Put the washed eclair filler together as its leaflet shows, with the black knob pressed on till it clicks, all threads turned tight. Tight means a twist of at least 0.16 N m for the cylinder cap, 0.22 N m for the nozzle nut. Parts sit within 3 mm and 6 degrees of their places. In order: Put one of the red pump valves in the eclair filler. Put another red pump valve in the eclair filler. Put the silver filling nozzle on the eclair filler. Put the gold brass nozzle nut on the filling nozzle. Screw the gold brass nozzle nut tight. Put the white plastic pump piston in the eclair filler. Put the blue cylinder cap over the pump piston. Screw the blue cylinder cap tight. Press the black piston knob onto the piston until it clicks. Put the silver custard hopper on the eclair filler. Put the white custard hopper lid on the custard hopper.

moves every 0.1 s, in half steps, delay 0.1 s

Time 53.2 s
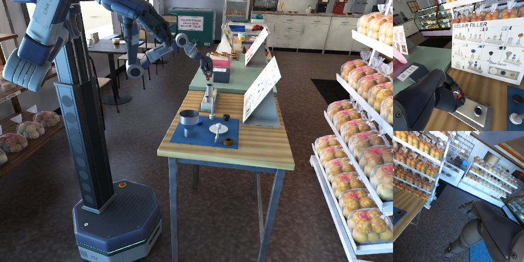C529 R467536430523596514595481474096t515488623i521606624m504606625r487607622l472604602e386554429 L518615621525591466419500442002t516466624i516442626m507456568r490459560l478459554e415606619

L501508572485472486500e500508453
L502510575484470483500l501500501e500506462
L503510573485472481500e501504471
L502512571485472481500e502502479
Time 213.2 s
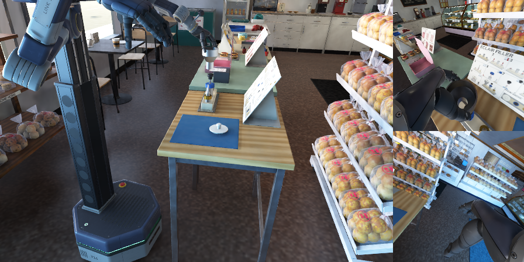C529 R467535431523596514595481474096t515488623i521606624m504606625r487607622l472604602e385554428 L520582636538588472442500419083t515502625i524404625m506404625r490458556l478459551e422517673

L517558576501464498500e523548507
L514574561500466500500e530560507
L508578540500468500500e538568501
Re504500500 L503576524501472498500e539564498
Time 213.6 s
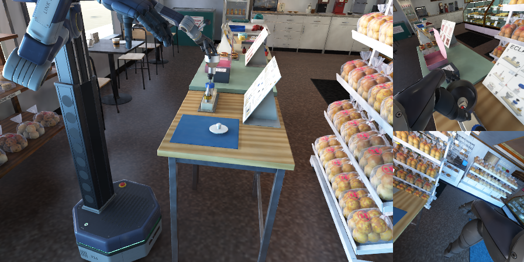C529 R467535431523596514595481474096t515488623i521606624m504606625r487607622l472604602e385554429 L524596653544588483464499407083t515502625i524404625m506404625r490458556l478459551e426527674

L499562511501478498500e532554494
L498546504502482501500e528542494
L496530498502488501500e523526494
L496518498500492500500e513518496
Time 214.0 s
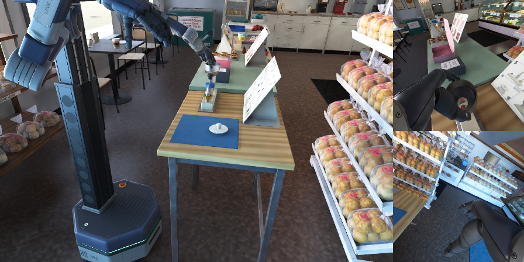C529 R467535431523596514595481474096t515488623i521606624m504606625r487607622l472604602e386554428 L525609655547588491480500402083t515502625i524404625m506404625r490458556l478459551e432539673

L497508501e508508497
hold
hold
L496496498
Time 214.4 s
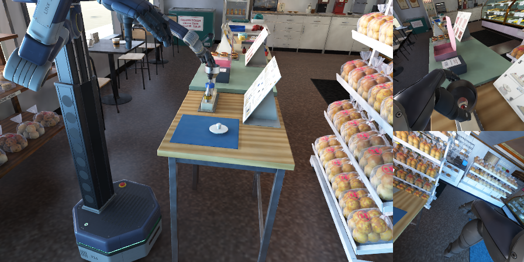C529 R467535431523596514595481474096t515488623i521606624m504606625r487607622l472604602e386554429 L525612655547588492482500402083t515502625i524404625m506404625r490458556l478459551e434541673

hold
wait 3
L496496498
Li497517501r500499500
hold
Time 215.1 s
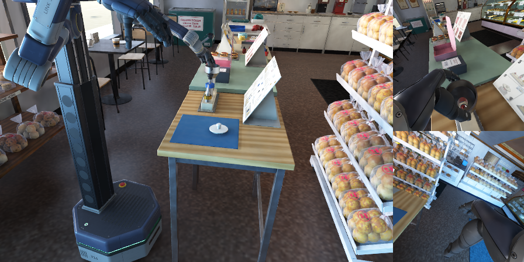C529 R467535431523596514595481474096t515488623i521606624m504606625r487607622l472604602e386554428 L525611655547588491482500402083t515502625i524404625m506404625r490458556l478459551e434541673

hold
L496508500
L495518502
L496524503
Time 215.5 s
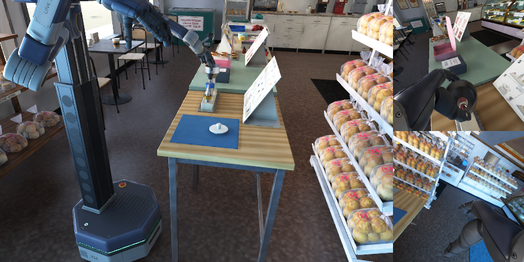C529 R467535431523596514595481474096t515488623i521606624m504606625r487607622l472604602e386554428 L525612655547588491482500402083t515502625i523404625m506404625r490457556l478459551e434542673

L497526501e504516497
L496528498e509514496
L496524498
L498518499
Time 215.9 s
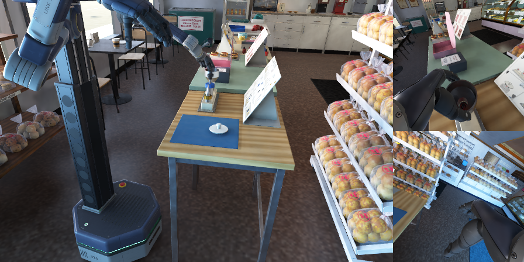C529 R467535431523596514595481474096t515488623i521606624m504606625r487607622l472604602e386554429 L524619655547588491482500402083t515502625i523404625m506404625r490457556l478459551e435545672

L497514501
L497506501
hold
hold
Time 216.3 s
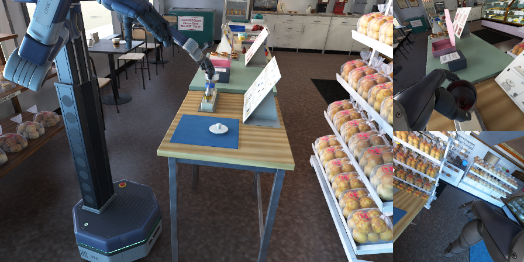C529 R467535431523596514595481474096t515488623i521606624m504606625r487607622l472604602e386554429 L525622655547588492482500402083t515502625i523404625m506404625r490457556l478459551e435548671

L498502499t500485501i500509501m501508500
Lt499500500i500501500m500501500
Lt500501500i500498500m500498500
Lt500502500i499497500m499497500
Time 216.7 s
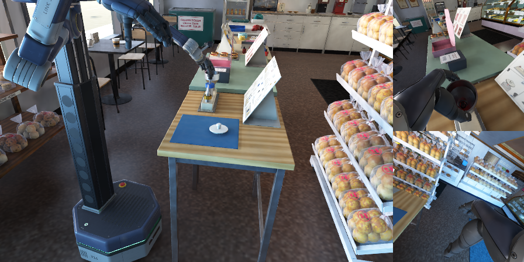C529 R467535431523596514595481474096t515488623i521606624m504606625r487607622l472604602e386554429 L525622655547588492482500402085t515504624i524403625m506404625r490457556l478459551e435548671

Lt500503500i499496500m500496500
L497498501t500507499i500494499m500492500r500501502l500501501
Lr500500504l501503503
L497494501m500496500r500501504l501502505
L497482501r500503504l501501503
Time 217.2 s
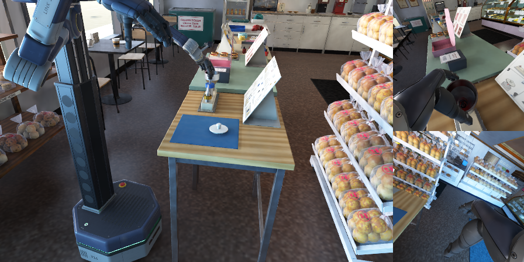C529 R467535431523596514595481474096t515488623i521606624m504606625r487607622l472604602e386554429 L524622655547588491482500402096t515511624i523396624m506395625r490458558l478460552e435548671

L497468501r500502504l500500502
L498462499r500501505l500500502e500474504
L498464499e500474504
L498478499r500500502l501500502e502488501
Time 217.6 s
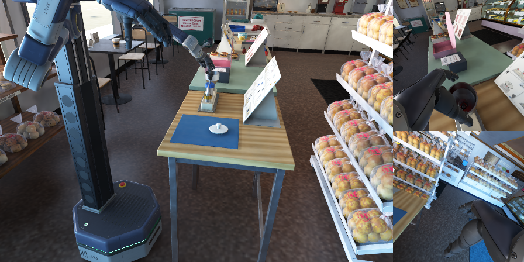C529 R467535431523596514595481474096t515488623i521606624m504606625r487607622l472604602e386554429 L524617655547588491482500402096t515512623i523396624m506395625r490460563l478461556e434545672

Lr500500501l501500502e503498499
L499498502
hold
Ll500500501
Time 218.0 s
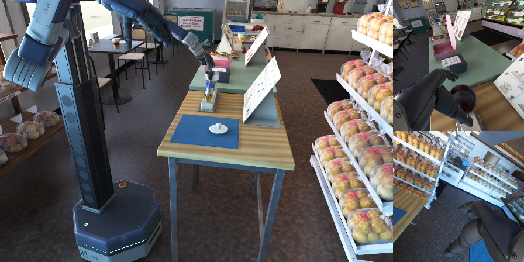C529 R467535431523596514595481474096t515488623i521606624m504606625r487607622l472604602e386554429 L524614655547588491482500402096t515512623i523396624m506395625r490460566l479461559e434543672

hold
Lm500501500
Li498499500m499515500
Li495499500m498541487
Li493499500m499555464
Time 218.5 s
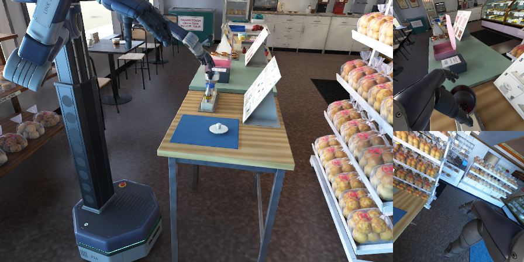C529 R467535431523596514595481474096t515488623i521606624m504606625r487607622l472604602e386554429 L524614655547588491482500402096t515512623i522395624m505404625r490460566l479461559e434543672

Lt500501500i494500500m501544452
Lm502521463
Lm501505482
hold
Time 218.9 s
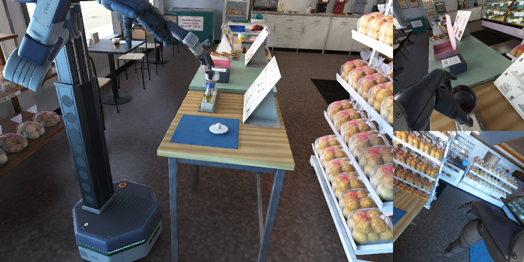C529 R467535431523596514595481474096t515488623i521606624m504606625r487607622l472604602e386554429 L524614655547588491482500402072t515512623i516395624m506456577r490460566l479461559e434543672

hold
hold
L498482495501502498500t500489502i500511502
L498464483501506498500t500483502i500517502
L498460461499510497500i500515501e509474500
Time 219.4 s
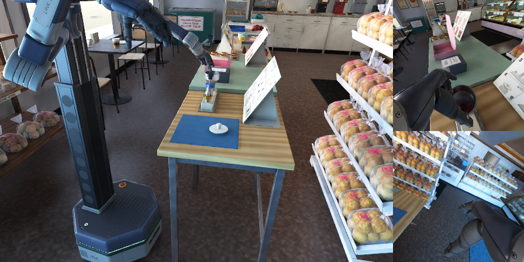C529 R467535431523596514595481474096t515488623i521606624m504606625r487607622l472604602e386554429 L525613655547588491482500402069t515510623i515397624m506456575r490460566l479461559e434542672

L500466439499512497500t500490500i500511500
L502482418499514497500t500491500i500511500
L504498401499516497500t500490500i500510500e548518486
L504510396499518497500t500497500i500502500m500500499e557522480
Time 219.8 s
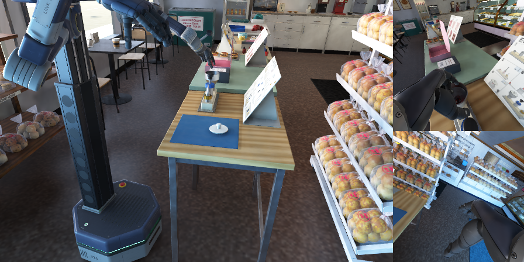C529 R467535431523596514595481474096t515488623i521606624m504606625r487607622l472604602e386554429 L525606642548587487473500404043t516493625i515415626m506456575r490460566l479461559e437540672

L503516398499518497500t500488499i501511499m500500497r500500498l500499498e558530476
L502522400497516496500t500499500i500502500m500501500r500500501l500499500e558536471
L502526400497516496500t499498500r500500501l500500501e560536466
L501528402499518497500t499501500m500500501r500500501e560540459
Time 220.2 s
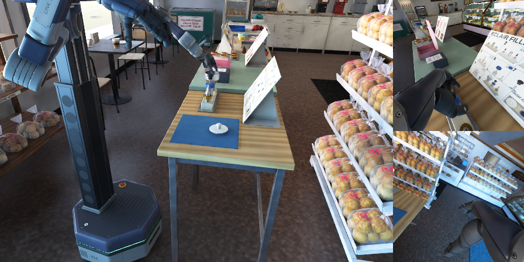C529 R467535430523596514595481474096t515488623i521606624m504606625r487607622l472604602e386554429 L526609619547586480461500408027t516483625i516426625m506456573r490460565l478461558e450546667

L501530402499518497500e548558455
L501534402497516496500e538570452
L503534403497516496500
L504536405497518496500
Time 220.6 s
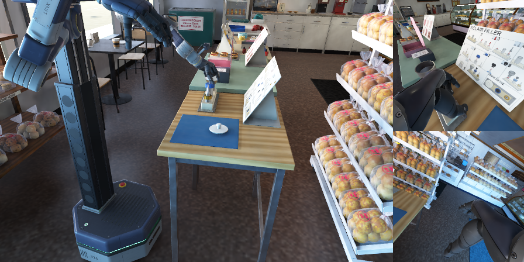C529 R467535430523596514595481474096t515488623i521606624m504606625r487607622l472604602e386554428 L526616597546585473450500414030t515484625i515423626m506456574r490460566l478461560e460558657

L502538404497518496500e542536441
L501540406497516496500e542530436
L503540407497516496500e526546437
L503544407498518499500e511558436
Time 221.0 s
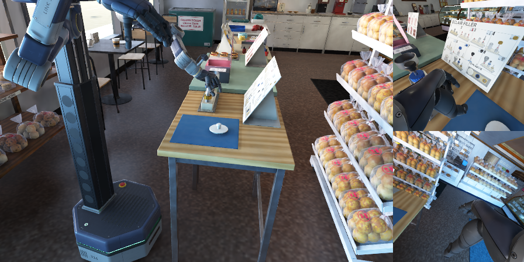C529 R467535430523596514595481474096t515488623i521606624m504606625r487607622l472604602e386554429 L527625576544583466439501421030t515484625i515423626m506456574r490460566l478461560e469566644

L502544409498518499500e513546435
L501546411497516496500e518530435
L502548418497516496500e518524435
L503542432496514498500e512518446
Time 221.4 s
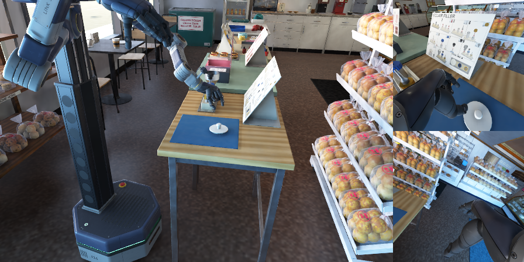C529 R467535430523596514595481474096t515488623i521606624m504606625r487607622l472604602e385554429 L528635555541582460429501429030t515484625i515423626m506456574r490460566l478461560e473576630

L501536449496510498500e508514459
L499528470498508499500
L500518487
L499508497498502499500
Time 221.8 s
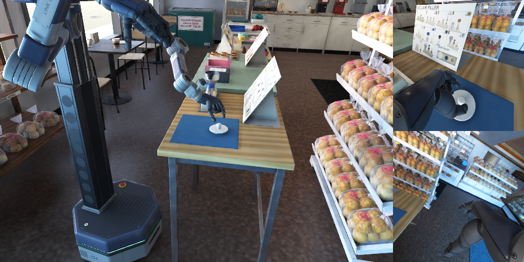C529 R467536430523596514595481474096t515488623i521606624m504606625r487607622l472604602e385554429 L528643543538581456424500435030t515484625i515423626m506456574r490460566l478461560e474580620

hold
hold
hold
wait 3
L500498504
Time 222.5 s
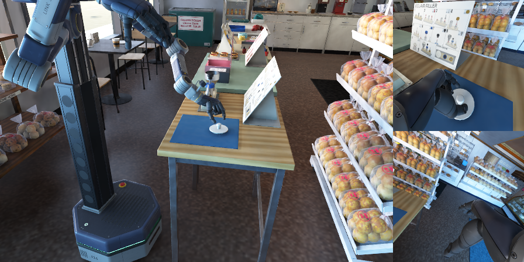C529 R467535430523596514595481474096t515488623i521606624m504606625r487607622l472604602e385554429 L528645542538581455423500436030t515484625i515423626m506456574r490460566l478461560e474580620

hold
L501500503
hold
hold
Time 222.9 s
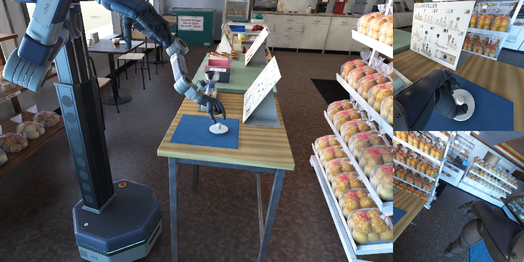C529 R467535430523596514595481474096t515488623i521606624m504606625r487607622l472604602e385554429 L529645542538581455423500436030t515484625i515423626m506456574r490460566l478461560e474580620

L497510501t500494500i499505500
L496522500e486518493
L495528502t500494500i500506500e477528493
L496526503t500495500i500506500e482522495
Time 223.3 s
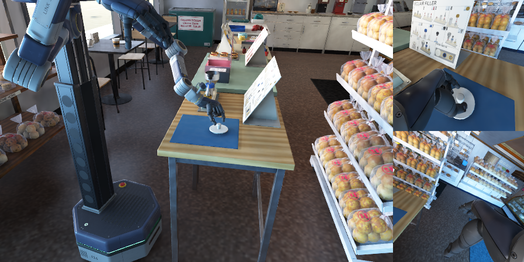C529 R467535430523596514595481474096t515488623i521606624m504606625r487607622l472604602e385554429 L528648542538581455423500436023t515479625i515426626m506456574r490460566l478461560e473582620

L498520504t500495500i500506500
L499510502t500495500i500506500
L499504502t500495500i500507500
Lt500495500i500507500
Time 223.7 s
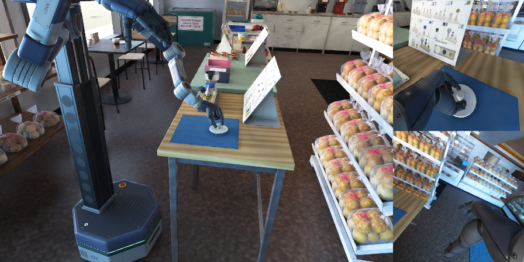C529 R467535430523596514595481474096t515488623i521606624m504606625r487607622l472604602e385554429 L528652542538581455423500436014t515474625i515433626m506456574r490460566l478461560e470585619

Lt500495500i500507500
Lt500499499i500503499
Lt500495499i501507498r500500499l501500499
Lt501490497i502511496m500500497r500500497l501500497
Lt501486496i502513496
Lm500500497r500500497l501500497
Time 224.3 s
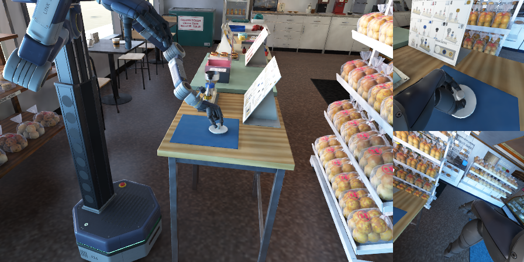C529 R467535430523596514595481474096t515488623i521606624m504606625r487607622l472604602e385554429 L528652542538581455423500436010t515472625i515437626m506456573r490460565l479461559e470585619

L499496502m500500497r500500497l501499497
L498486504m500500497
L499472506m500500497r500500497l500500498
L501454512500496500500m500500497r500500497l500500498
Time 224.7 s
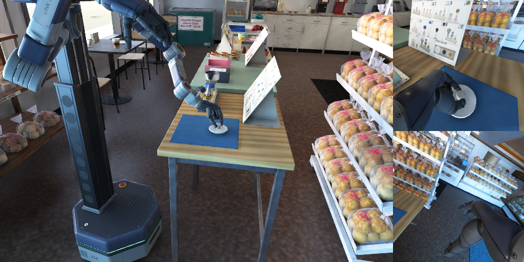C529 R467535430523596514595481474096t515488623i521606624m504606625r487607622l472604602e385554429 L528651542538581455423500436009t515471624i515438626m506456569r490460561l479460555e470585619

L498438517500492500500e508484520
L496426534498490499500m500500497r500499497l500499498e506478532
L497422550500490500500e499476545
L496424565500488500500m500500497e493476553
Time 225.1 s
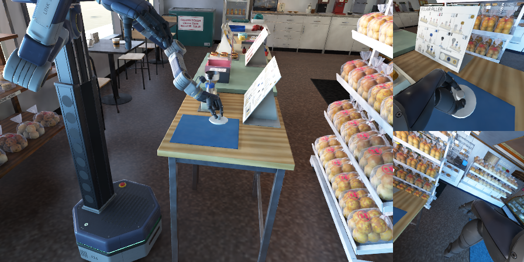C529 R467535430523596514595481474096t515488623i521606624m504606625r487607622l472604602e385554429 L528638546540581456426500432009t515471624i515438626m506456566r490460558l479460553e471582624

L496428574500488500500t502488497r500499499l500499499e487476556
L496436581500488500500e481474560
L496442586500488500500e475474561
L495446589500488500500m500499499r499499499e468474562
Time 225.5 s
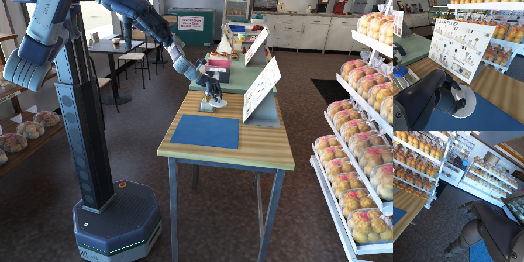C529 R467535430523596514595481474096t515488623i521606624m504606625r487607622l472604602e385554429 L527623561544581460433500426009t515471624i515438626m506456563r490459557l478459551e468576637

L495450592500488500500e462472561
L494456594500486500500e458470559
L494462596500486500500e453470557
L495464597500488500500e447468556
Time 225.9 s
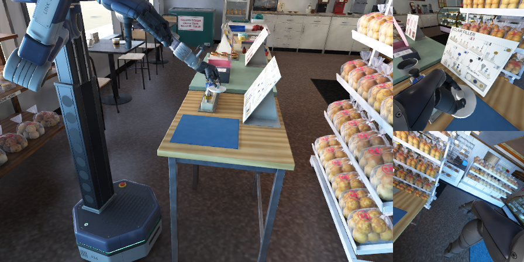C529 R467535430523596514595481474096t515488623i521606624m504606625r487607622l472604602e385554429 L527612581547581464440500420010t515471624i515438626m506455563r490458556l478459551e460570651

L495466597500488500500e444468552
L494470598500488500500e440468548
L494474600500488500500e435468543
L495476601500488500500e434468536
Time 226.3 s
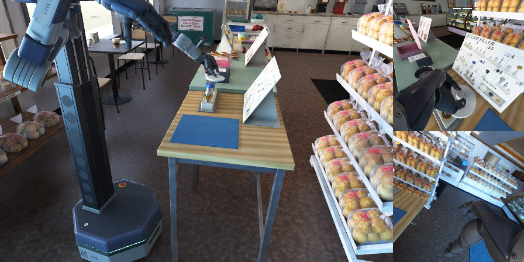C529 R467535430523596514595481474096t515488623i521606624m504606625r487607622l472604602e385554429 L526605603550581469447500415010t515471624i515438626m506455563r490458556l478459551e447563663

L495480601500488500500e435470530
L494486603500486500500e435472525
L494490603501486498500e438474520
L493496602501488498500e441476515
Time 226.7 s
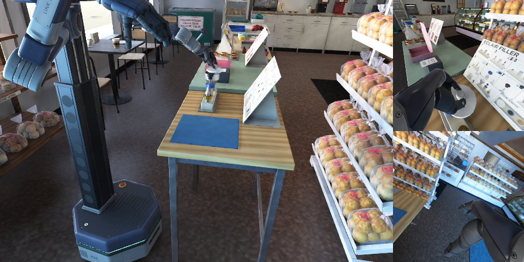C529 R467535431523596514595481474096t515488623i521606624m504606625r487607622l472604602e386554429 L526601625553581474456499410010t515471624i515438626m506455563r490458556l478459551e432557670

L494506600500488500500e448484509
L495516592500488500500e458496503
L496526579500490500500e469502500
L494534555500492500500e482502500
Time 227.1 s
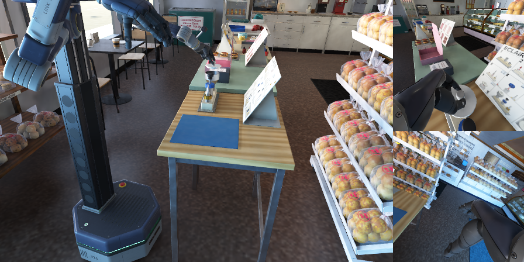C529 R467535431523596514595481474096t515488623i521606624m504606625r487607622l472604602e386554429 L525602646555581479464500407010t515471624i515438626m506455563r490458556l478459551e420553672

L495536536500492500500e497500501
L498528517
L497520505
L497510501502498501500
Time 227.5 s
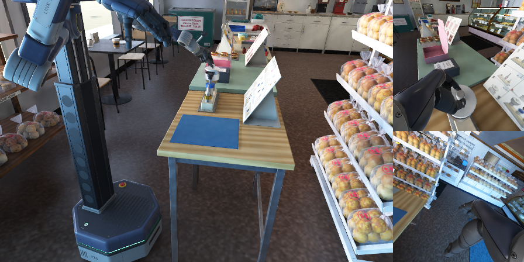C529 R467535431523596514595481474096t515488623i521606624m504606625r487607622l472604602e386554428 L525610655556581481469499405010t515471624i515438626m506455563r490458556l478459551e418554672

hold
hold
hold
hold
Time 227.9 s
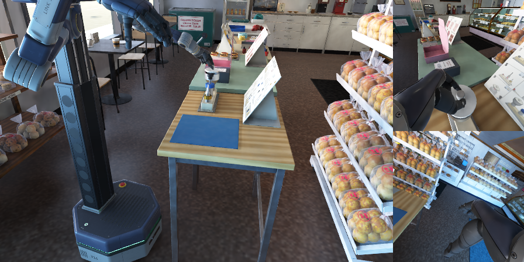C529 R467535431523596514595481474096t515488623i521606624m504606625r487607622l472604602e386554428 L525611656556581482470500405010t515471624i515438626m506455563r490458556l478459551e418555672

hold
L496498498
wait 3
L497508501e502498501
L497516501e506496501
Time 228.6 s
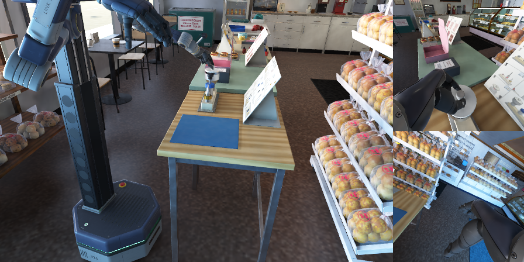C529 R467535431523596514595481474096t515488623i521606624m504606625r487607622l472604602e386554428 L525611655556581482470500405010t515471624i515438626m506455563r490458556l478459551e418555672

L498518499e510492503
L497514501e508494502
L497508501e504496502
Le502498501
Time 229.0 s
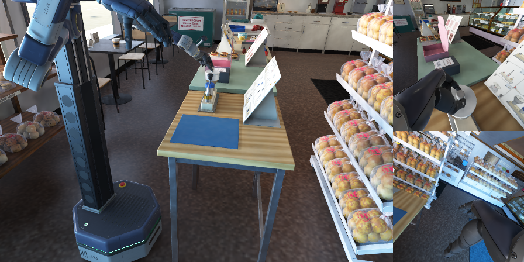C529 R467535431523596514595481474096t515488623i521606624m504606625r487607622l472604602e386554429 L525615655556581482470500405010t515471624i515438626m506455563r490458556l478459551e420554672

hold
L497500501498500499500
hold
hold
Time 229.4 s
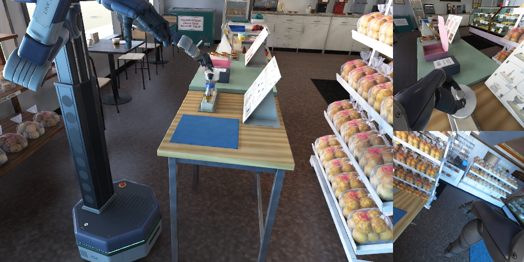C529 R467535431523596514595481474096t515488623i521606624m504606625r487607622l472604602e386554429 L525615655556581482470500405010t515471624i515438626m506455563r490458556l478459551e420554672

Lt500491498i501509498r500499500
Lt500497499i500503499
Lt500501500i500499500r500501500
Lt500502500i500498500r500501500
Lt500503500i500497500
L499496502t500504500i500496500
L498480499t500511500i500488500m500501505r500501504l500501501
L496462498t500518500i500481500m500501504l501502505e501474507
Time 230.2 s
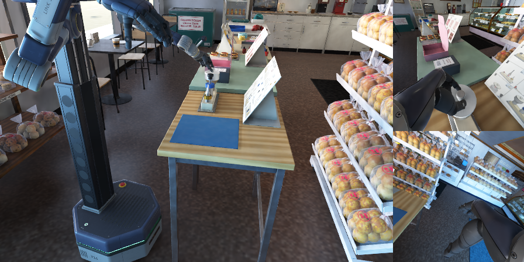C529 R467535431523596514595481474096t515488623i521606624m504606625r487607622l472604602e386554429 L525615655556581482470500405015t515475624i515434626m506455563r490458556l478459551e420554672

L485456494t500515500m500500506r500501507l500501504e494466508
L471456487m500500506l500501503e493446510
L452454475m500500506r500500504l500500502e498402513
L438450468m500501505r500500502e504372506
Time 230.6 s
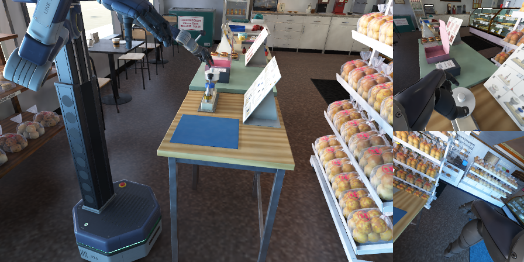C529 R467535431523596514595481474096t515488623i521606624m504606625r487607622l472604602e386554429 L522607654556581482470500405041t515491625i515416626m506456569r490460563l478460555e418546674

L432454465r500500502l501500502e505372496
L434462466e505388487
L448476473l500500502e506424485
L470490484l500500502e505458491
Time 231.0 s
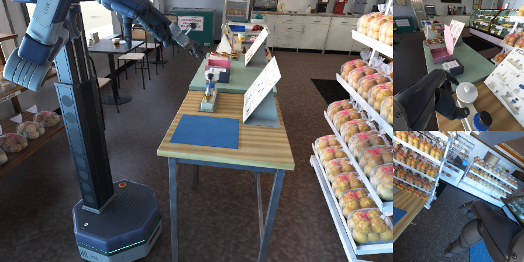C529 R467535431523596514595481474096t515488623i521606624m504606625r487607622l472604602e386554428 L508597647557580482470500405042t515492625i515415626m506457574r490460566l479461558e418520673

L488498494
hold
hold
hold
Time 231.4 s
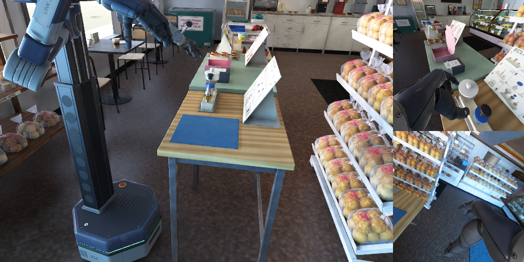C529 R467535430523596514595481474096t515488623i521606624m504606625r487607622l472604602e386554429 L504596645556581482470500405042t515492625i515415626m506457574r490460566l478461559e419514672

hold
hold
hold
hold
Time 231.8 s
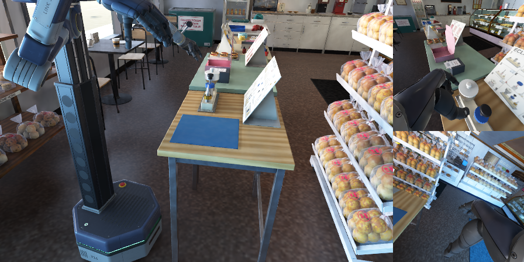C529 R467535430523596514595481474096t515488623i521606624m504606625r487607622l472604602e386554429 L504596645556581482470500405041t515492625i515415626m506457574r490460566l478461560e419514672

hold
hold
hold
hold
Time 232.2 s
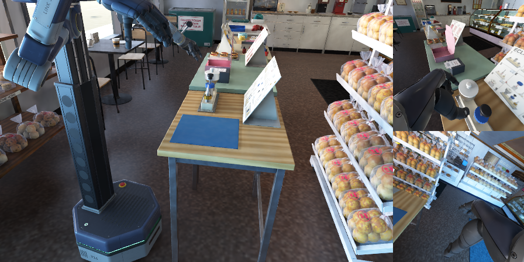C529 R467535431523596514595481474096t515488623i521606624m504606625r487607622l472604602e386554429 L504596645556581482470500405041t515492625i515415626m506457574r490460566l478461560e419514672

done
